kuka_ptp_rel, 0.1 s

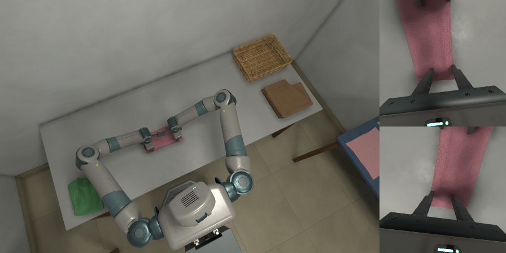R joints 91 23 -123 105 81 -58 -6, 542 -104 32, 0 0 -100, 100 0 0, 58. L joints 90 21 -122 102 82 -59 -6, 547 83 32, 0 0 -100, -100 0 0, 58. Torso joints 774. Base. Camera 105 32 1519, 29 -16 -94, -42 -91 3

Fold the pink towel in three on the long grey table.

R: PTP_REL {A1 -0.29, A2 -0.16, A3 -0.17, A4 -0.29, A5 -0.22, A6 0.24, A7 0.04}
L: PTP_REL {A1 -0.32, A2 -0.14, A3 -0.07, A4 -0.43, A5 -0.14, A6 0.16, A7 -0.14}
